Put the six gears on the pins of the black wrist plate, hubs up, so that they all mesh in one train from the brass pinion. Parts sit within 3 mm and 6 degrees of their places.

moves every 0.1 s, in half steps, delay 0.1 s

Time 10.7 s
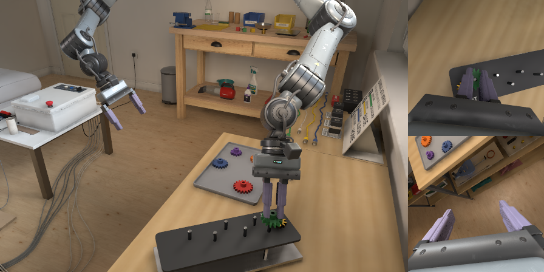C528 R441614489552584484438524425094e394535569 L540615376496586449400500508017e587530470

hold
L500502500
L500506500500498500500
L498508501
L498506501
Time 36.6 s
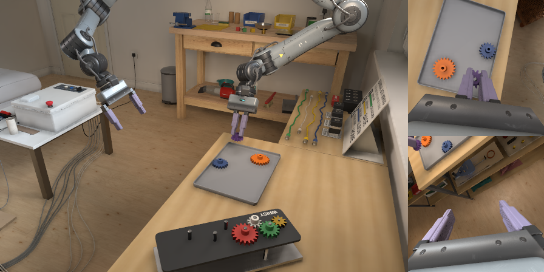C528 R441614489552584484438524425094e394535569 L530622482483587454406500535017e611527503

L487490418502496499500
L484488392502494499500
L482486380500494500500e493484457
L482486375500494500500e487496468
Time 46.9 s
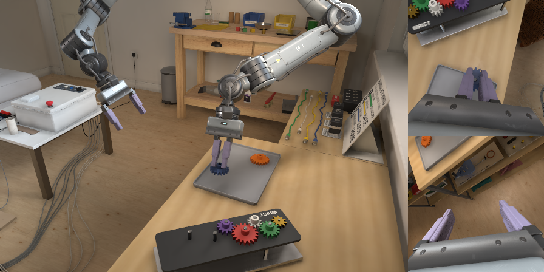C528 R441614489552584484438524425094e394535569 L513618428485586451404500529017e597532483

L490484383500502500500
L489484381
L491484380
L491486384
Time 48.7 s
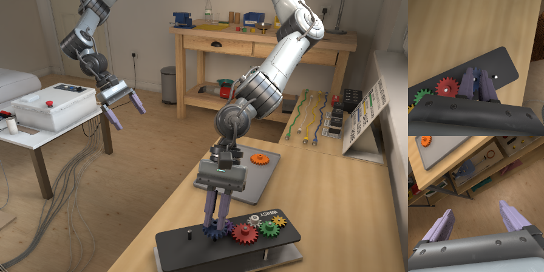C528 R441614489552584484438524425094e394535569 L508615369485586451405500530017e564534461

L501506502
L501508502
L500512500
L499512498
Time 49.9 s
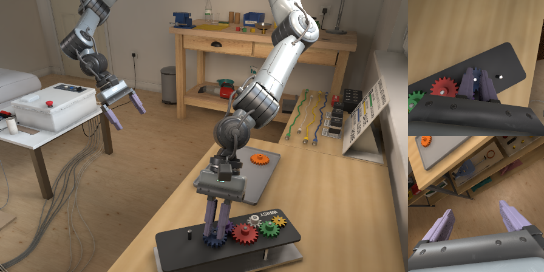C528 R441614489552584484438524425094e394535569 L508622369485586451405500530017e561536462

hold
hold
hold
hold
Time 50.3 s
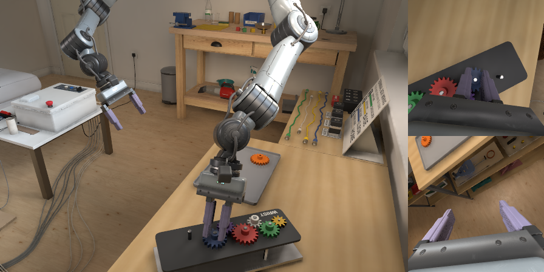C528 R441614489552584484438524425094e394535569 L508623369485586451405500530022e560536462

hold
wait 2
L500488500e506504504
L502474504e519502507
L512464525
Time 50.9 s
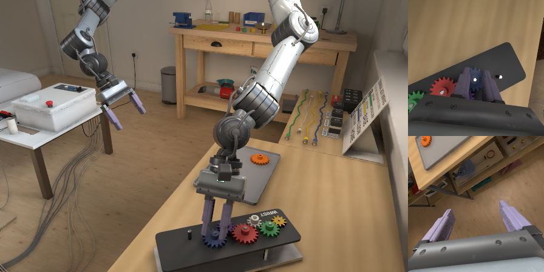C528 R441614489552584484438524425094e394536569 L508621369485586451405500530027e561536462

L523460553500498500509
L537478586
L544498610500496500500
L547510620501492502500e594488557
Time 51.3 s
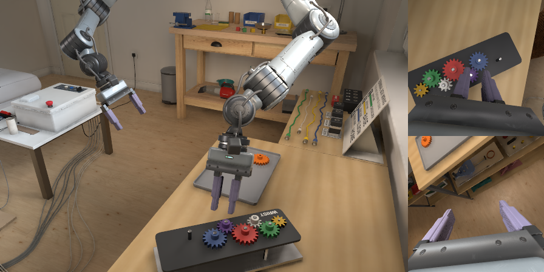C528 R441613488552584484438524425094e394536569 L514615383486586451404501529027e576535468

L548512619501490502500e585480557
L550514618500490500500e577472549
L550514618500490500500e572464543
L547514617500490500500e563460539
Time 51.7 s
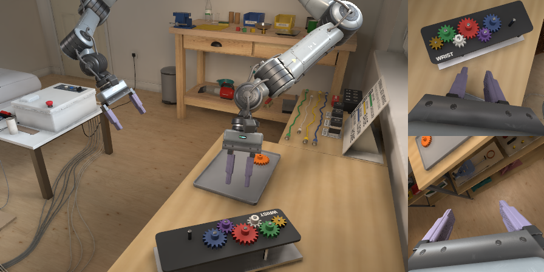C528 R441614489552584484438524425094e394535569 L525617409489586450402500522036e595531480

L547514617502490499500e556456533
L548514619502490499500e549456528
L550514618500490500500e541458525
L548514619500492500500e534466524
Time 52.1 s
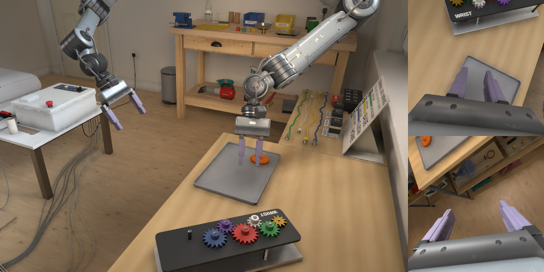C528 R441614489552584484438524425094e394535569 L535620435493586450401500514036e608521487

L547514615500492500500
L546516609500490500500
L542518597500490500500
L534522579500490500500
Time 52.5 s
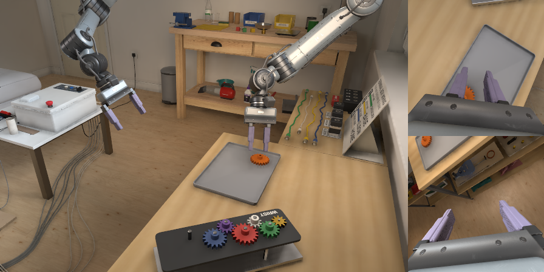C528 R441613489552584484438524425094e394536569 L546623460496586450400500507036e614516492

L525526557499492498500
L514524533499494498500
L505520515
hold
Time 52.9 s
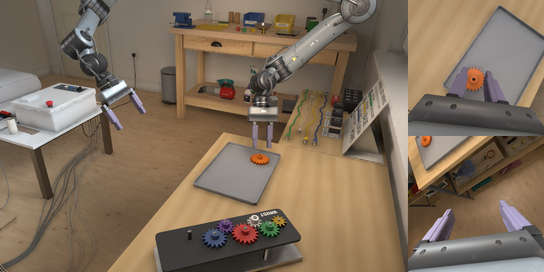C528 R441614489552584484438524425094e394536569 L550628471499586449400500502036e614520500

hold
L500500500
hold
L500502500
L500512500
L498524501
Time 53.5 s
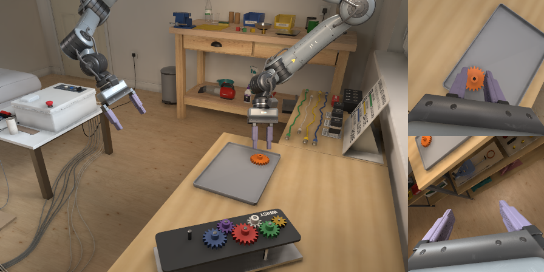C528 R441614489552584484438524425094e394536569 L550629471499586449400500502036e614522501

L498532501
L498534501
L500526500
L500516500
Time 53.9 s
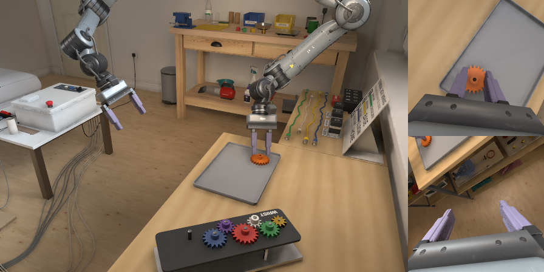C528 R441614489552584484438524425094e394536569 L550635471499586449400500502036e612526504

L500508500
hold
hold
L500498500500500500464
hold
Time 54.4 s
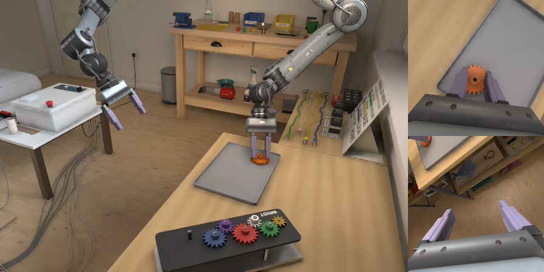C528 R441614489552584484438524425094e394536569 L550637471499586449400500502036e611527505

hold
hold
hold
hold
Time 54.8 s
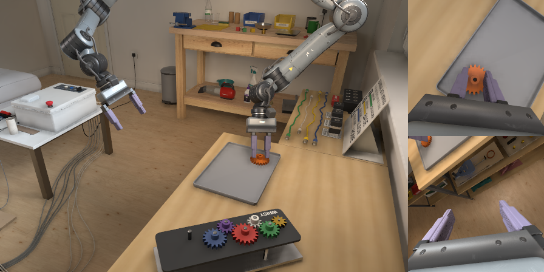C528 R441614489552584484438524425094e394536569 L550637471499586449400500502034e611527505

hold
hold
L500498500
L500486500
L500468500
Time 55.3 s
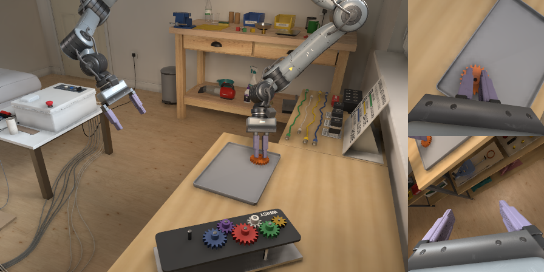C528 R441614489552584484438524425094e394536569 L550637471499586449400500502017e611527505

L502448499
L502436499
L501448497
L499468498
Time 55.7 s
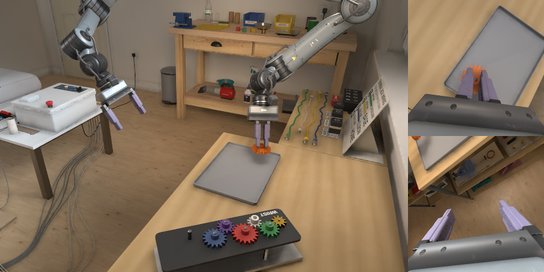C528 R441614489552584484438524425094e394536569 L550625471499586450400500502017e614520500

L500486500
L501496502
hold
hold
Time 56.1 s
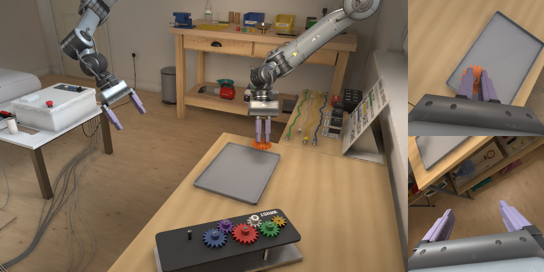C528 R441614489552584484438524425094e394536569 L550622471499586449400500502017e615518498

L494500487e501500502
L485498474
L473494453501502502500
L462492430501504502500
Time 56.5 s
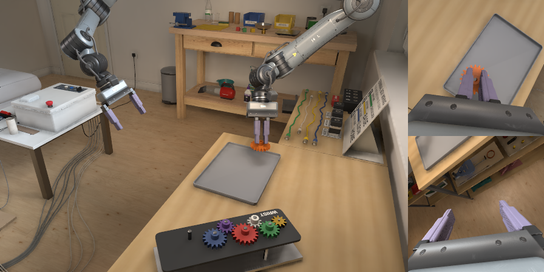C528 R441614489552584484438524425094e394535569 L548622468499586449400500502017e615518498

L450488406500506500500
L443488396500506500500
L439486392500506500500e473536491
L441486391502506499500e463552498
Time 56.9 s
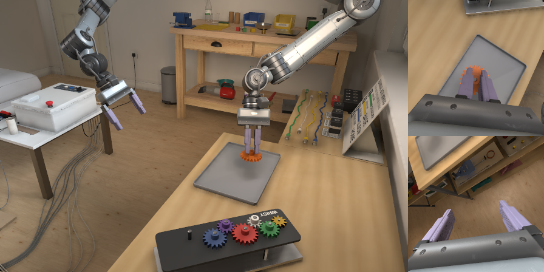C528 R441614489552584484438524425094e394536569 L537620447497586449400500506017e611520492

L441488391502506499500e452560492
L441488391501508502500e442560481
L439488392501508502500e433556472
L440486394500506500500e425548463
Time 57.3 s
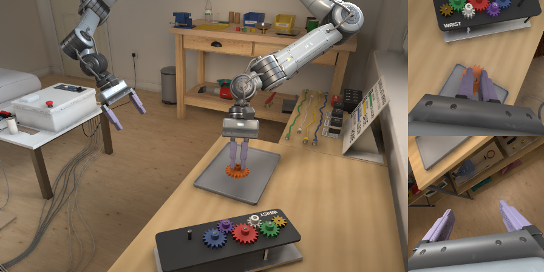C528 R441614489552584484438524425094e394536569 L524617422494586450401500511017e601532490

L439486392500506500500e418538455
L440488389500506500500e413528449
L441486391500506500500e411516445
L440486394500506500500e410506441
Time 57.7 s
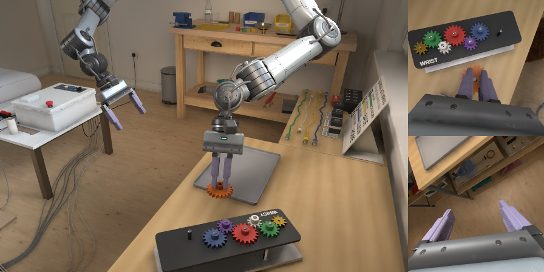C528 R441614489552584484438524425094e394536569 L510614398492586450401500515017e583541480

L444490398e411498443
L449492409498504501500e416490450
L460496426
L470504443
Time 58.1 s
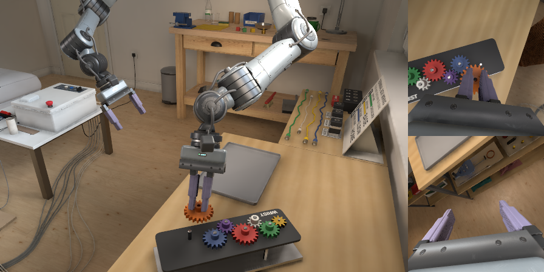C528 R441613489552584484438524425094e394536569 L499612378490586451402499518017e563541467

L483510464
L493512481
L500514496
L502510499
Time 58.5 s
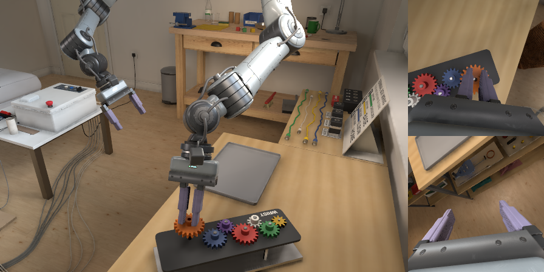C528 R441614489552584484438524425094e394535569 L495614369490586450402499519017e553538462

hold
hold
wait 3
L500502500
L498504501
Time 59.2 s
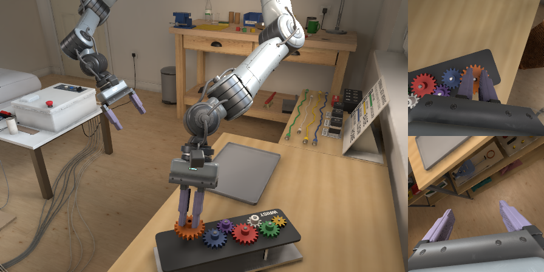C528 R441614489552584484438524425094e394535569 L495615369490586450402500519017e552538462

L499508503
L501510502
L500512500
L500510500
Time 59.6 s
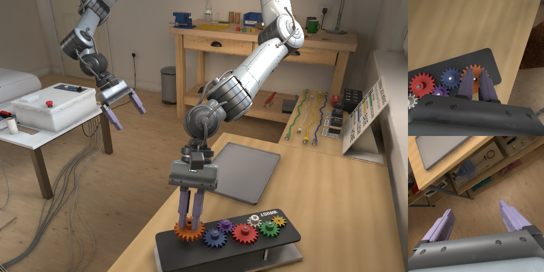C528 R441614489552584484438524425094e394535569 L495617370490586450402500519017e552538462

L500510500
L500512500
L500512500
L500510500
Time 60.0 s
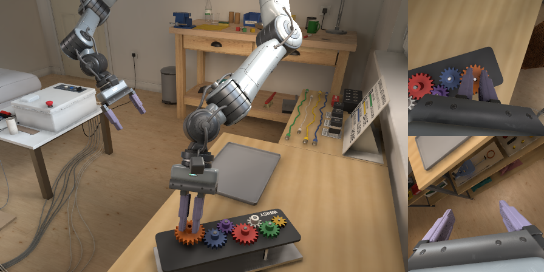C528 R441614489552584484438524425094e394535569 L495619369490586450402500519017e550539462

L500510500
L500512500
L500512500
L500508500500500500510
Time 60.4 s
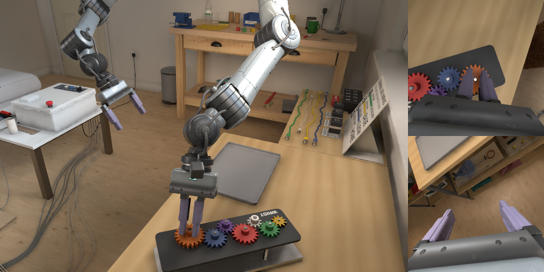C528 R441614489552584484438524425094e394535569 L495622370490586450402500519017e549539463

hold
hold
hold
hold
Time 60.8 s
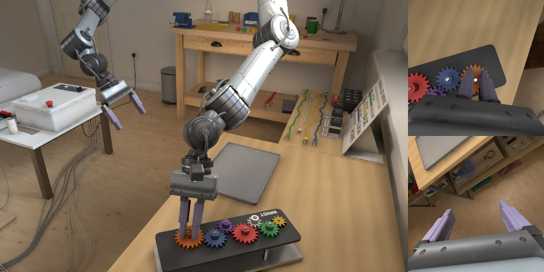C528 R441614489552584484438524425094e394535569 L495623369490586450402500519022e548539462

hold
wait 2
L500488500
L500472500
L503448505
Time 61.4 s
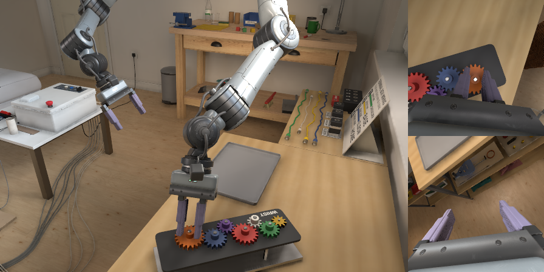C528 R441614489552584484438524425094e394535569 L495622370490586450402500519027e549539463

L504428513500500500540
L508420534502500499540e551506518
L509422551502500499540e551512527
L510438553500500500540e543512526
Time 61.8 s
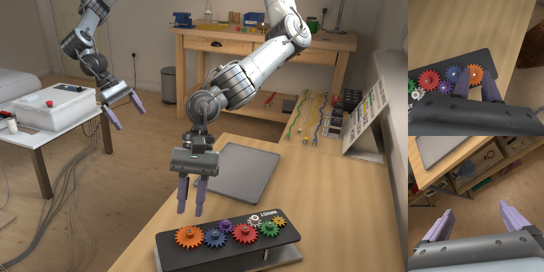C528 R441614489552584484438524425094e394535569 L495610372490586450402500519027e558539464

L510454544500500500540
L508470530502500499540
L504482518502500499540
L500492509500498500528
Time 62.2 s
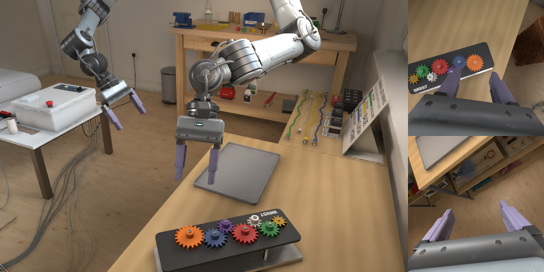C528 R441614489552584484438524425094e394535569 L498597383490586450402500519066e565541469

hold
hold
hold
hold
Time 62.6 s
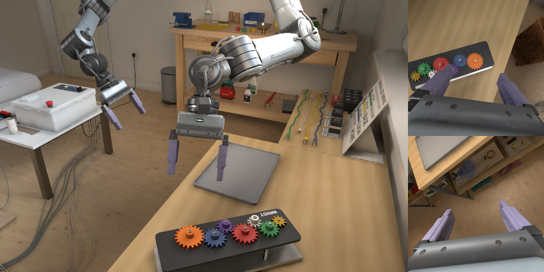C528 R441614489552584484438524425094e394535569 L498596384491586450402500518094e566541469

hold
hold
hold
hold
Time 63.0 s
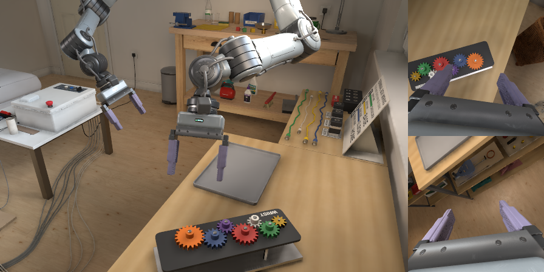C528 R441614489552584484438524425094e394535569 L498596384491586450402500518094e566541469

hold
hold
hold
hold
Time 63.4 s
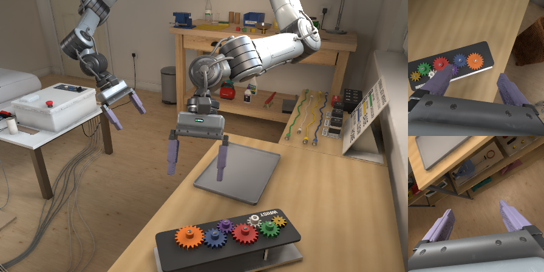C528 R441614489552584484438524425094e394535569 L498596384491586450402500518094e566541469

done
